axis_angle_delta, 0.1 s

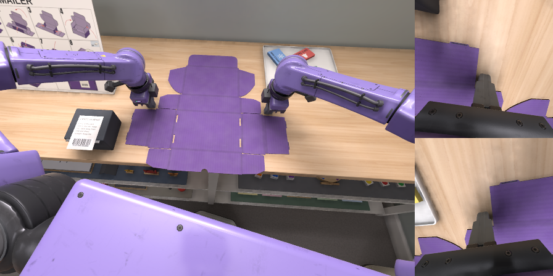R 564 -74 873, 13 3 -99, -96 -23 -14, 0. L 470 338 873, 14 3 -99, 97 22 14, 0. Base. Head 17 63. Camera 110 18 1461, 43 13 -89, 29 -96 0

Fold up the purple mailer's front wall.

right position: -0.7 -0.2 0.0; rotation: 0.00 0.01 -1.00 1.5
left position: 0.2 -0.2 0.0; rotation: -0.01 0.01 -1.00 1.0
base: 0.0 0.0 0.0
